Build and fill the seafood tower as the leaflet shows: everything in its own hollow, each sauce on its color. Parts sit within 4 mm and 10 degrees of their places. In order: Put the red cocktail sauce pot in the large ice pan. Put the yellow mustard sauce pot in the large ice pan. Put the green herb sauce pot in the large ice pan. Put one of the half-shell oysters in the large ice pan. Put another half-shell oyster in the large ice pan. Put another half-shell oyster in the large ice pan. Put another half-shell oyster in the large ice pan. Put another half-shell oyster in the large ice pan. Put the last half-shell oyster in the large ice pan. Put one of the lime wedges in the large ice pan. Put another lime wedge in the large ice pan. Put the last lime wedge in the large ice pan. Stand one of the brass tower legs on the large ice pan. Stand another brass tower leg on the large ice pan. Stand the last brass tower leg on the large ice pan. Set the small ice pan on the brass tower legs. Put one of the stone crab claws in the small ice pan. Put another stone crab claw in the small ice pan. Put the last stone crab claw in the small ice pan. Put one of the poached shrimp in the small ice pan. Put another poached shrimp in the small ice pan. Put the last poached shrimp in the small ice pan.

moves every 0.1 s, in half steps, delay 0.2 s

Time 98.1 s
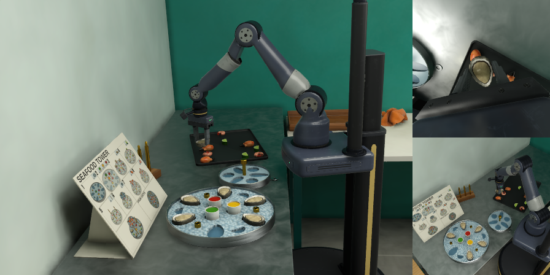C518 R485663723500600501421499562049e541543706

R508490367498486499500
R507490371500486500500
R508492369500486500500
R510492371497486500500
R509492368497486500500
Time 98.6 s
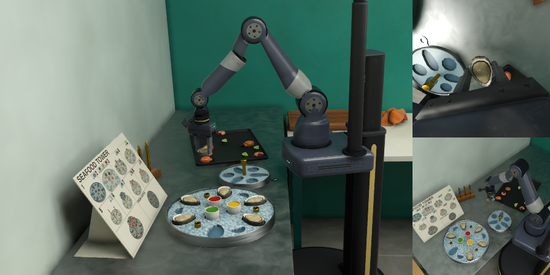C518 R488661688500600501414499551049e543539688

R507492368498488499500
R505494370498488499500
R508496369498486499500
R508498367499486502500
R507498371499486502500
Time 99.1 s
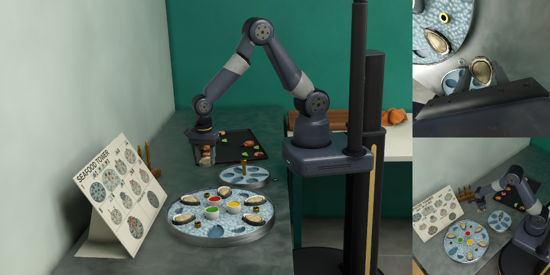C518 R490660652500600501408500540049e545540670

R508498367498486499500
R507498371498486499500
R507502371497486500500
R507504371497488500500
R509504372500488500500
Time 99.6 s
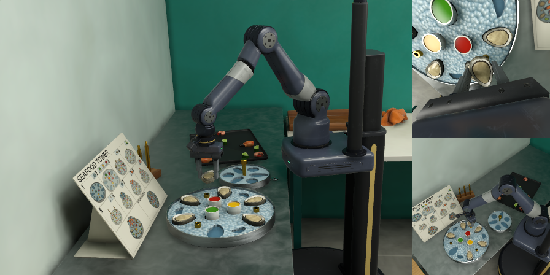C518 R492660616500600500404500527049e545547652

R508506369500488500500
R509512372497488500500
R507516371497490500500
R508522377499492502500
R507532387500494500500
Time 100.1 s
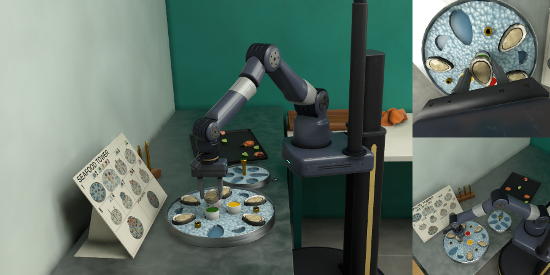C518 R494663580500600500401500517049e545562633

R506536421
R504534460497498500500
R501520486
hold
hold
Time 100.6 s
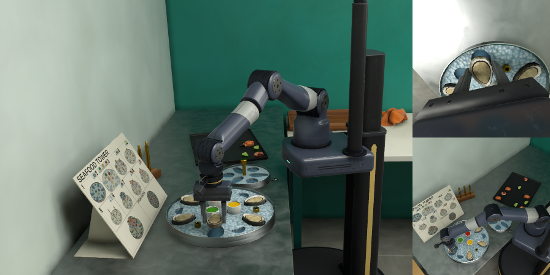C518 R495671562500600500401500514049e544579622

hold
hold
hold
R502498504
R502498507
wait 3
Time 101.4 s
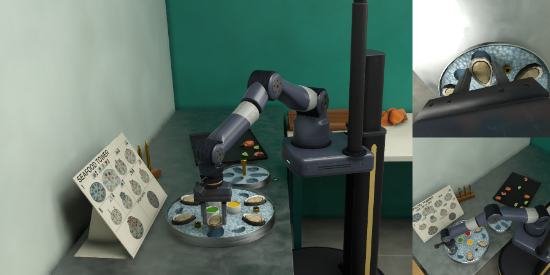C518 R495671562500600500401500514049e544578622

R502510501
R502520501
R502524501
R502520501
R502516501
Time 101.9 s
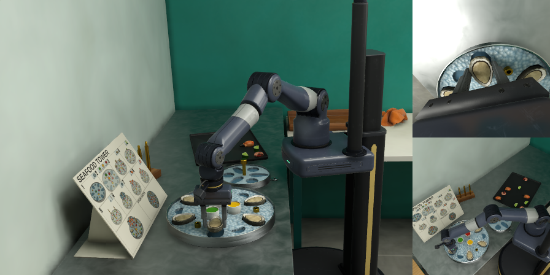C518 R495675562500600500401500514049e544581622

R500512503
R500508503
R502504501500500500512
R502500501
hold
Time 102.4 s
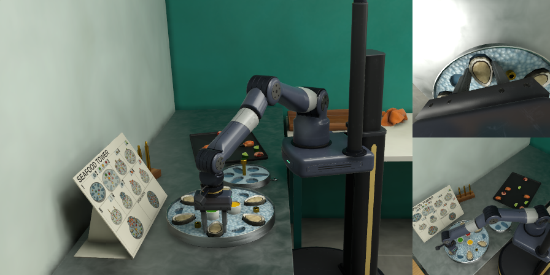C518 R495678562500600500401500514050e543583621

hold
hold
hold
R502480501
R502464507
R504460536
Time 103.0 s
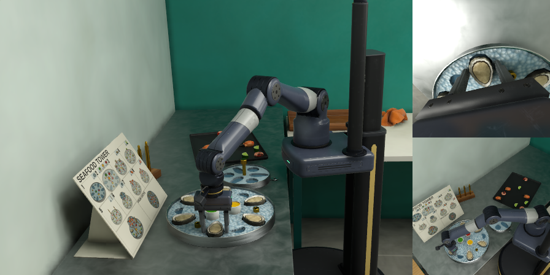C518 R495677562500600500401500514061e543582621

R507466569
R508472600
R509480621500498500477
R511486633
R510490630502498501500
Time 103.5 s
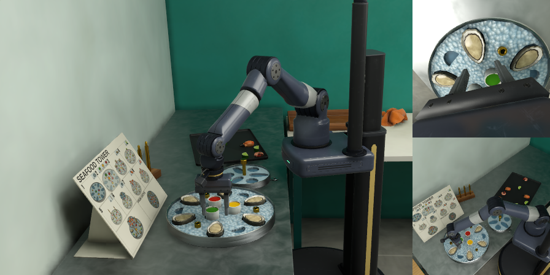C518 R496669582500600500401500513061e545563633

R512494631502496501500
R512496634501496498500
R511496633501496498500
R509498634500496500500
R511500633502496501500
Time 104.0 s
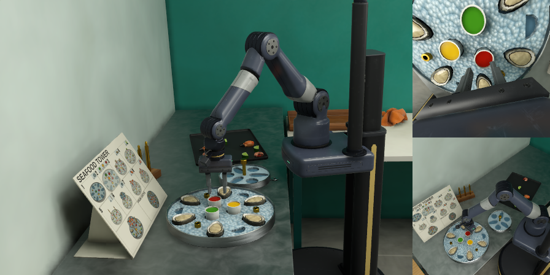C518 R499668617500600500401500510038e546548651

R510500630503496500500
R510502630501496498500
R509502631500496500500
R510502630502496501500
R511504633502496501500
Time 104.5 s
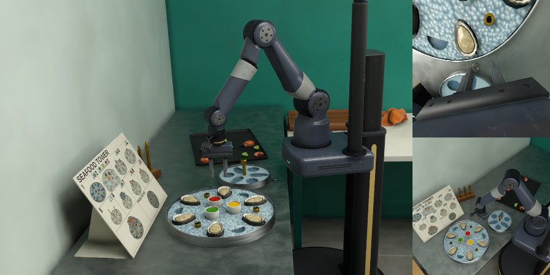C518 R501669653500600499400500506038e546540669

R511504633502496501500
R509504634503496500500
R511504633503494500500
R509506631
R509506634500496500500
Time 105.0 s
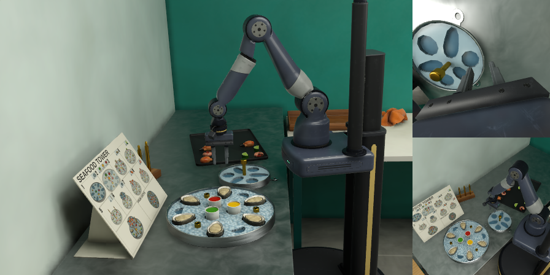C518 R504670688500600500400500502038e545538688

R507506630500496500500
R509508631503496500500
R507508630503496500500
R507508630503496500500
R509508631503496500500
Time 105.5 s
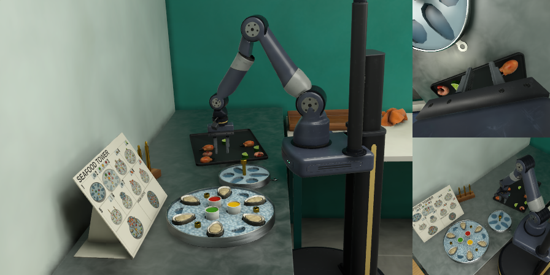C518 R507672724500600499400500498038e546540709

R509510631500496500500
R508510633500496500500
R508510633503496500500
R509510629503496500500
R508510626
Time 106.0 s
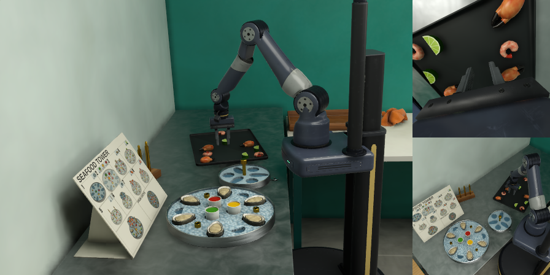C518 R509675759500600499400500494038e548548728

R509510619502498501500
R507508589
R504506556
R500502526
R501500508
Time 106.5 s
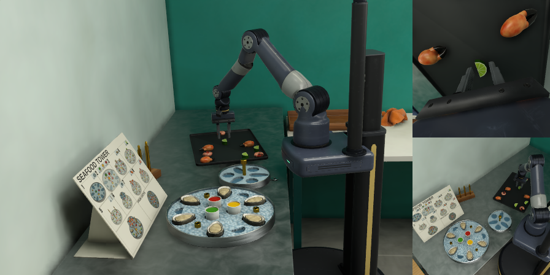C518 R511677786500600499400500493038e549557742

hold
hold
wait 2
R500498497
R499500494
hold
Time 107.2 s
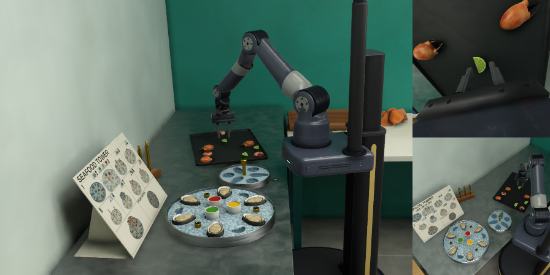C518 R511677787500600500400500493038e549558743

hold
hold
R502510497
R502520497
R502522497
R501520498500500500481
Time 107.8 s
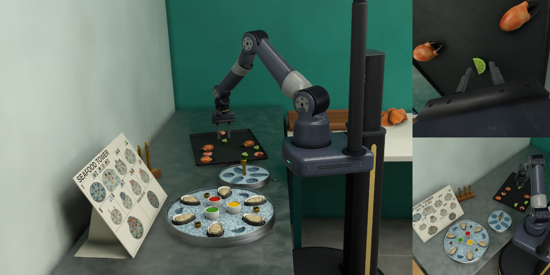C518 R511679786500600500400500493038e549559743

R501514498
R500506500
hold
R501500498
hold
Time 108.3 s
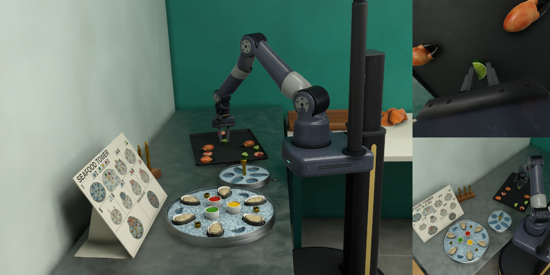C518 R511683786500600500400500493022e548561744

R501500498500500500496
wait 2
R501484498
R501468493
R493460469
R485462438
R476468408500502500500
